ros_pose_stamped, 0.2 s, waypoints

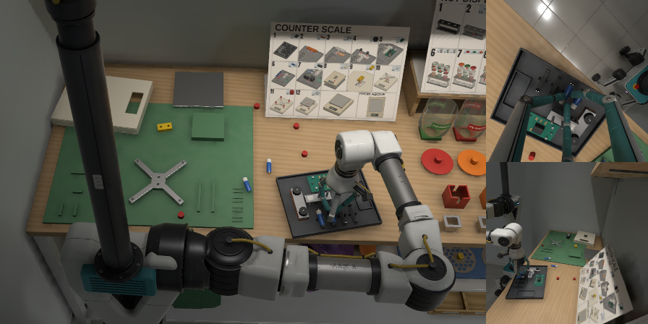R 383 -483 827, 0 0 -100, -25 97 0, 14, tips 0 -9 200, 14 8 200, -13 8 200. Base. Camera -441 -217 2161, 59 -1 -81, 5 -100 5
pose: {position: {x: 0.3834, y: -0.4826, z: 0.8273}, orientation: {x: -0.127, y: 0.992, z: -0.002, w: 0.001}}
gripper: {position: 0.0136}
thumb: {thumb_x: 0.0000, thumb_y: -0.0086, thumb_z: 0.1998}
index: {index_x: 0.0136, index_y: 0.0076, index_z: 0.1998}
middle: {middle_x: -0.0133, middle_y: 0.0080, middle_z: 0.1997}
base: {forward: 0.0000, left: 0.0000, turn_left: 0.000}

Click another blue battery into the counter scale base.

pose: {position: {x: 0.3845, y: -0.4846, z: 0.8208}, orientation: {x: -0.126, y: 0.992, z: -0.002, w: 0.001}}
gripper: {position: 0.0134}
thumb: {thumb_x: 0.0000, thumb_y: -0.0084, thumb_z: 0.1997}
index: {index_x: 0.0135, index_y: 0.0075, index_z: 0.1999}
middle: {middle_x: -0.0132, middle_y: 0.0080, middle_z: 0.1997}
base: {forward: 0.0000, left: -0.0001, turn_left: 0.000}
